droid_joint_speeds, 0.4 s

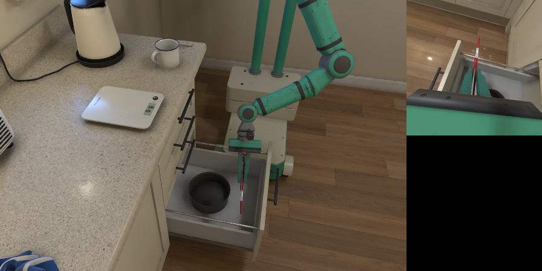R joints -71 43 137 102 10 -63 93, 510 -34 333, 59 8 -80, 13 -99 0, 11. Camera 1335 -19 1394, -69 -15 -71, -22 98 0

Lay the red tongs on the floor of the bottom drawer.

[-0.08, -0.10, 0.05, -0.12, -0.02, -0.02, -0.10, 0.96]
